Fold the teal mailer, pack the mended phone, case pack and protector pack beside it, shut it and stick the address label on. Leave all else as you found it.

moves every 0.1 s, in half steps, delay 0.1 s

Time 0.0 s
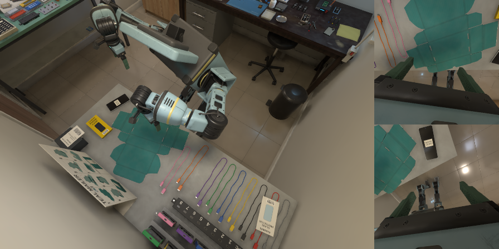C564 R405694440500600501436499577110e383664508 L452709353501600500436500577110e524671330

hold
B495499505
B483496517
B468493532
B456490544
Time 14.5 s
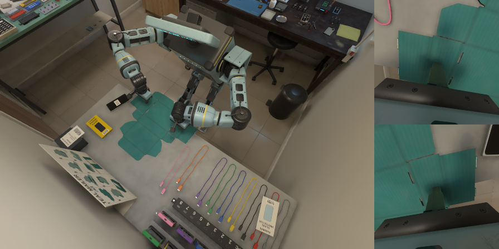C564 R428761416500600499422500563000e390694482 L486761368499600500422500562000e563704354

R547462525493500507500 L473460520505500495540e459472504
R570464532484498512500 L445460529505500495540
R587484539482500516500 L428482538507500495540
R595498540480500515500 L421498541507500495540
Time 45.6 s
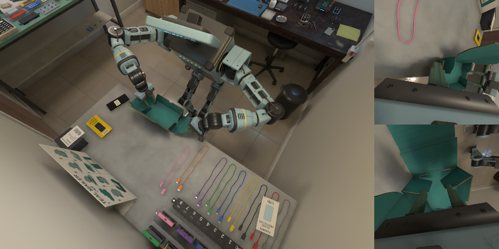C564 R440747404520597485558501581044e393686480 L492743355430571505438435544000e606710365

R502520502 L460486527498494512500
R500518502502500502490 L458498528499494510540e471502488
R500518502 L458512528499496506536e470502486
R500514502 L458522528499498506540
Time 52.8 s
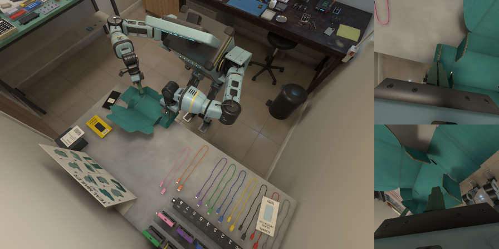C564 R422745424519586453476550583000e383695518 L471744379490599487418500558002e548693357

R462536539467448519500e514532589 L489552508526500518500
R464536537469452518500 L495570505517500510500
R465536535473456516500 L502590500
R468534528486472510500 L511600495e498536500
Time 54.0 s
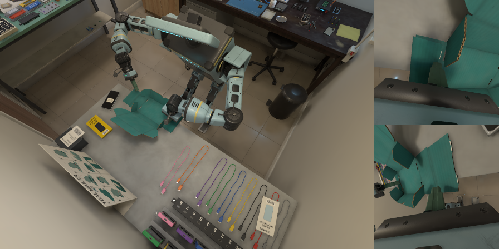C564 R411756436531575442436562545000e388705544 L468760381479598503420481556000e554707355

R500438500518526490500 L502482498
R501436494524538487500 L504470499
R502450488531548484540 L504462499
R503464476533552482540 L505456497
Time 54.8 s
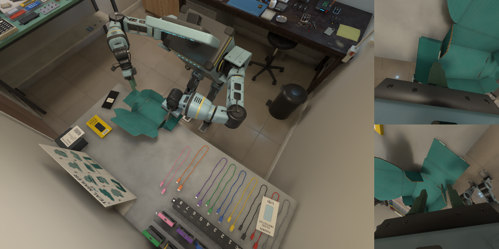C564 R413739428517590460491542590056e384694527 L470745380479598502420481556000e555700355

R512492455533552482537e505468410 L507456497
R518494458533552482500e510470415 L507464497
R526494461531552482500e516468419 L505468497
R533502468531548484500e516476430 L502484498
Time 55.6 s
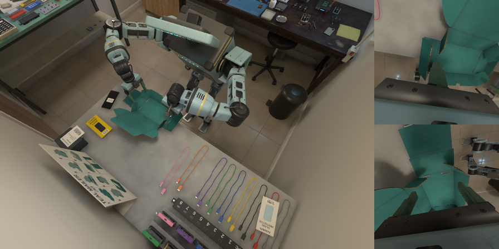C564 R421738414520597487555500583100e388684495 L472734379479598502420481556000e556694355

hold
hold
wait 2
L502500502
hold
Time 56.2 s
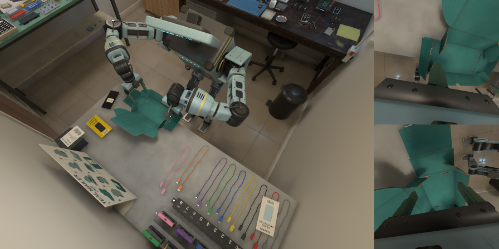C564 R421738414520597487555500583100e388683495 L472734379479598502420481556000e556694355

hold
hold
R493498519482474499460 L470500526501500496500
R484498538464448501460 L440502552501500492500
R477498549457438504460 L426506564499500490500e404484525
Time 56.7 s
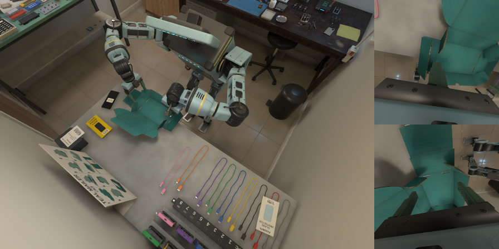C564 R421738415521596483549504587092e387685498 L470734381480598503419482556000e553694356

R481498548457438504460 L429514560499500490500e405488531
R490500545457438504460 L443542544502500488500e419506527
R495506546457438504460 L457568532502500488500
R501514547457438504465 L464580525501500490500
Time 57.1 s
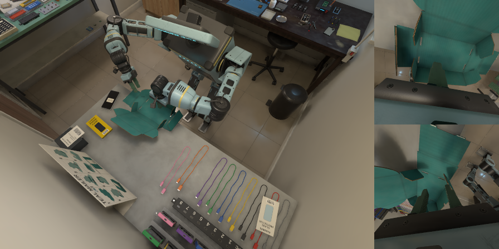C564 R417738426531588465505535593035e383694520 L455739393488599503418489556000e533693362

R508522544457438504500 L471578520501500492500
R514528540457438504500e511530562 L484570512
R519532539457440504500e513524550 L495560503
R520538529461444503500 L500548500
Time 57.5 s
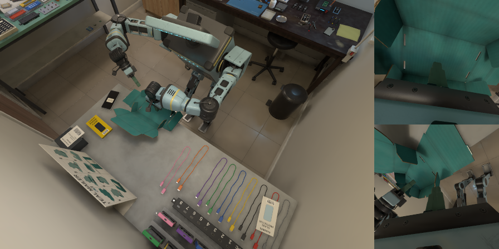C564 R419742436548576456464562570000e385703536 L449755398495600504418493556000e524701365

R520548517467454501500 L500536498
R516554498482472501500 L500520498
R510550483494490501500 L500518498498500498500
R497520465
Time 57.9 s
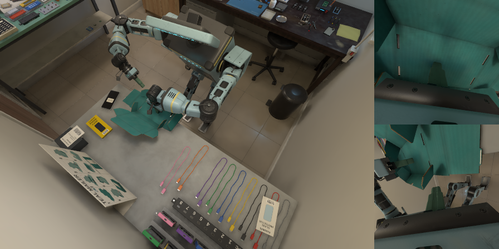C564 R424752440561567458445574538000e386708539 L449761398494600504418493556000e524704365

R484490453
R493478438
R510484431e488488430
R527492435e491490434
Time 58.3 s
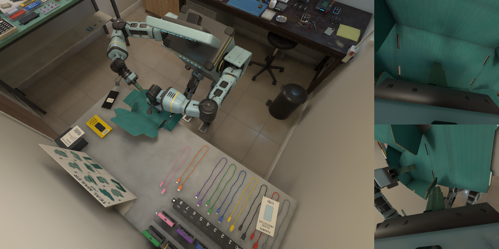C564 R423752430562567458445574538000e384709529 L449761398495600503418494556000e523704366

R542498445
R554510461
R558518478
R550520493
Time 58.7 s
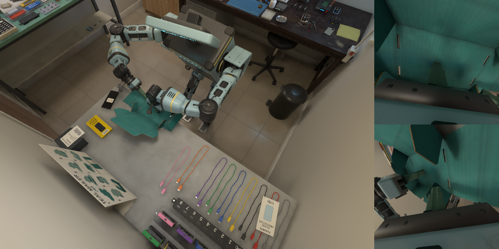C564 R431752419561567458445574538000e382708516 L449761398495600503418494556000e523704366

R538516503
R523510507
R510506503
R502504500
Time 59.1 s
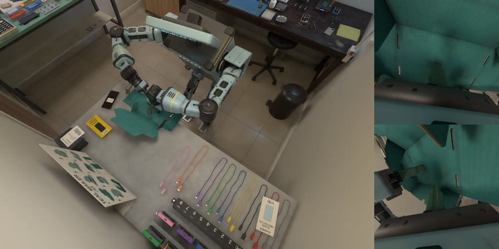C564 R440755418561567458445574538000e382709514 L449761398495600503418494556000e523704366

R494500499
R471490494
R445480492 L500512498
R436480507e501492524 L503474496
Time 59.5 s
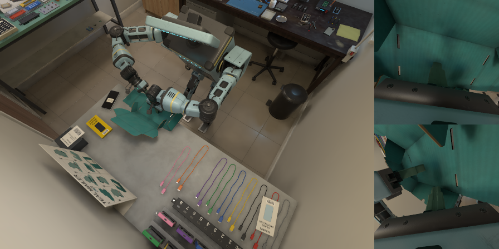C564 R438755418561567458445574538000e382709514 L449761398495600503418494556000e523704366

R438484521502502500500e501488536 L505430495502500502500
R447476521510514499500 L505398495504498517500
R454470510520530499540 L512396490504494529500
R466470499529542498540 L526410471507492537500
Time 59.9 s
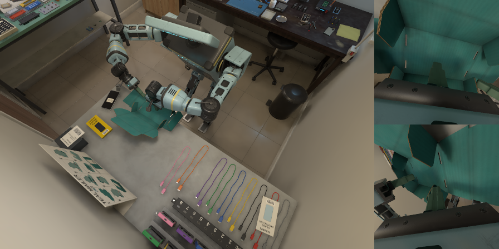C564 R425750421560568457447573543000e383707521 L450749397490599505418489556000e527698364

R479476495535550497540 L541430453508492544540
R487476492539552495540 L553450439508492544540
R492476489539554495540 L560464432508490544540
R494478489537554497540e505450466 L563480430510490546540
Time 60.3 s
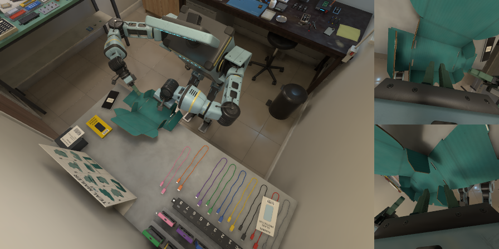C564 R419744421546578457470559575043e383700520 L458732388460591508422462549021e551697356

R495476489537554497540 L561494430508492546540e651544503
R497474490539554497528 L547520438506492539540
R497478490539554495500 L531540450507492535537
R504486488537554495500 L520548462506494529500
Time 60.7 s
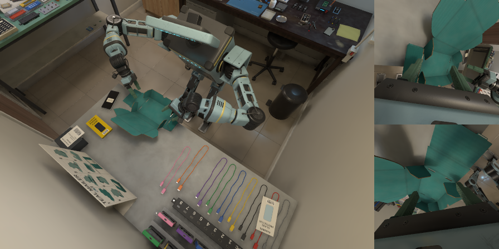C564 R418738418531588465505535593100e384689512 L470731373432573509436435541078e582707356

R510494487537554497500 L514538474503496521500
R516504488537554497500 L508522487500498512500
R518512490535550497500
R511510494522532499500
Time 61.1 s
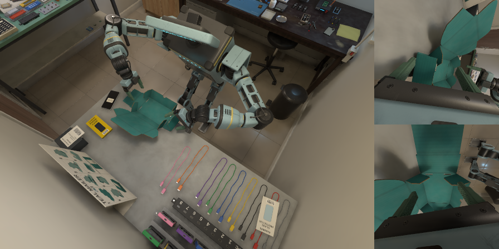C564 R420737416522596480544509589100e387682500 L473739368420560509447424537101e594714359

L498500500
hold
hold
R498520498498502498503e500502500
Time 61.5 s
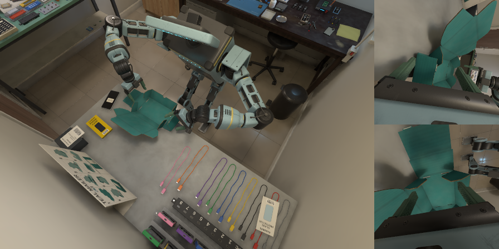C564 R421738415519597487557500582100e389680496 L473739368420560509447424537101e594714359

R495538495
R496538497
R500528498500500500484
R506522499
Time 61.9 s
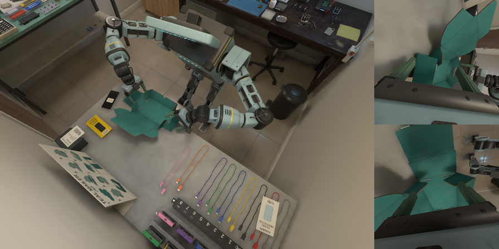C564 R420743414520597485557500582103e388681495 L473739368420560509447424537101e594714359

R513524496504500499472 L498506500
R516524490 L488532500
R516522490502500498487 L479554503502502500500
R513524492 L481550503
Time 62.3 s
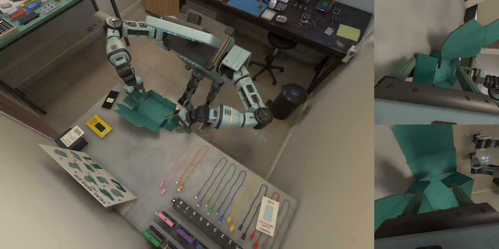C564 R423744413519597485558501582072e389682494 L472741368420560509447424537101e593716359

R513522494504500499491 L487532504
R511526495 L493516503
R507522497502498500500 L496504501
R502522498 L489502505
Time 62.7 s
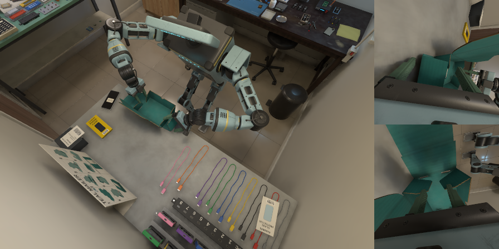C564 R426746412520597485558501582049e389682491 L470749369420560510447423537101e591719359

L482500510498500498500e481494493
L480494509497498495500
L478484511493496495500
L473484516487494490500
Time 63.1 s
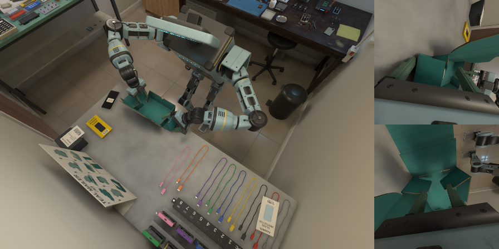C564 R427747411520597485557501582049e389682491 L467748371421561509446425538101e587718358

L471486518482494485500
L480490511487494490500
L491498505494498497500
hold
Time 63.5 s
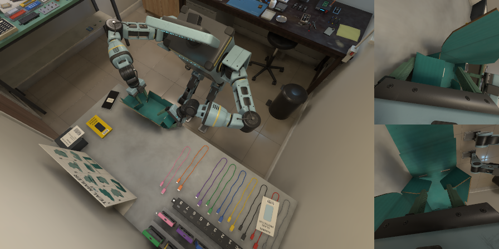C564 R427747411520597485557501582049e389682491 L462745374426567499439433542101e578716356

hold
L498500498
hold
R495518503504500501491 L493498503497498495493
R500520502 L484496512489496490500
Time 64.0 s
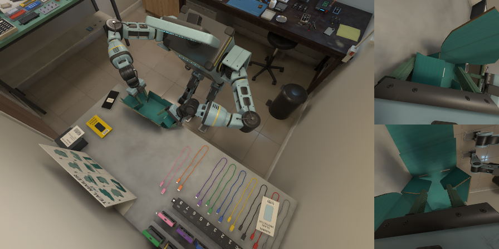C564 R427747411520597485557501582049e389682491 L462745374426567498439434543101e577716356

R500524502504500503481 L480496515486496488487
R500520502502500502500 L480496515489496490500
R500518502502500500491 L482498512496498497492
L484504510503500505500
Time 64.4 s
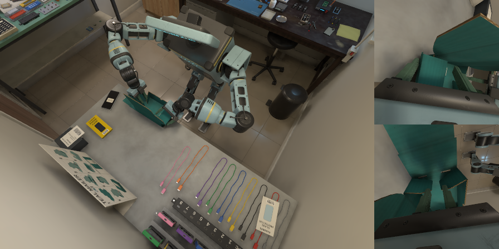C564 R427749411520597486558500582022e389683490 L459744377431572490433442547078e569714354

R500512500 L491510505505500505485
L500516500500500498500
L502518498492500487496
L498518500483500475500
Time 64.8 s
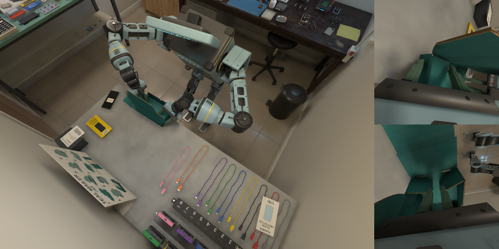C564 R427749411520597486557500582019e389683490 L458747378432572490433443546059e567716355

L496516501480500471496
L496514501480500469500
L498514500480500469493e436464507
L500514500478500469500
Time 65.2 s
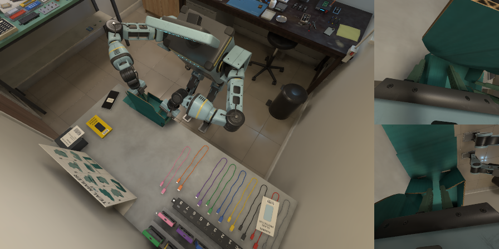C564 R427749411520597486557500582019e389683490 L458750378449583478423466553051e556711355

L500512500478500469495
L500510498479500467500
L500508498479500467493
L503508496480500469494
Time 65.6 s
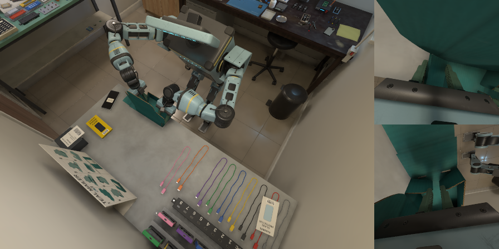C564 R427749411520597486557500582019e389683490 L458752378469588464418495557039e543704357

L505506497477500475500
L507504495470502482500
L507504495469504493492
L509504493471504506494
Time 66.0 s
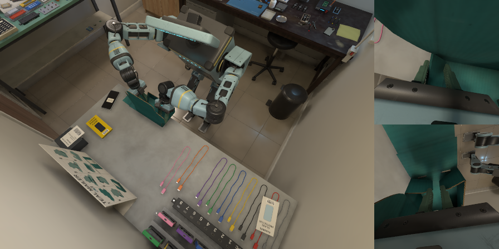C564 R427749411520597486557500582019e389683490 L459753377483583447420519556038e532700361

L509502493474506514486
L507502493477506519500
L505502495487504518475
R498512502 L507500493496500512500
